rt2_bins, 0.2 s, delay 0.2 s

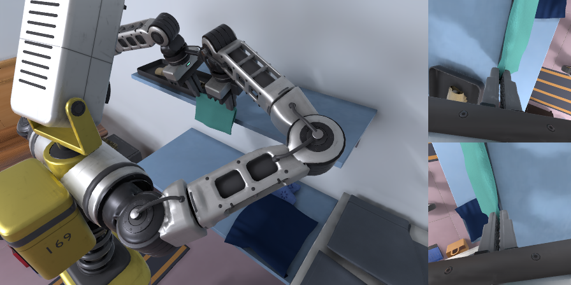R 434 -90 503, 37 12 -92, 93 1 37, 4. L 433 39 504, 37 -11 -92, -93 0 -37, 4. Base. Camera -66 -473 873, 58 52 -63, 65 -76 -3

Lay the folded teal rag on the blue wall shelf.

0 128 128 128 128 128 128 250 128 128 128 128 128 128 251 158 128 128
